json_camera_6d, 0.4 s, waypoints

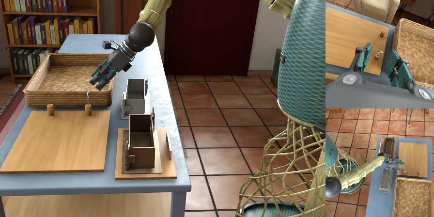R -235 -105 1251, -71 65 27, -8 -45 89, 50. Camera 1459, 4 -89 -45
{"arm": {"position": [-0.235, -0.105, 1.251], "rotation": [-0.696, -0.611, -0.376, -0.082, -0.453, 0.888], "gripper": 0.050}}

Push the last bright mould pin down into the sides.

{"arm": {"position": [-0.279, -0.071, 1.269], "rotation": [-0.698, -0.607, -0.381, -0.081, -0.461, 0.884], "gripper": 0.042}}
